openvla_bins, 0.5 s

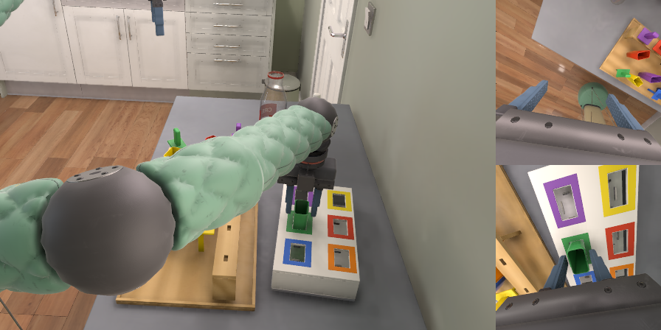R 113 91 935, -4 83 55, 99 11 -10, 42. L -242 -379 1190, -4 83 56, 25 55 -80, 110. Camera 690, 4 -83 -56

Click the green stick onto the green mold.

100 72 125 128 118 122 66 128 128 128 128 128 128 255
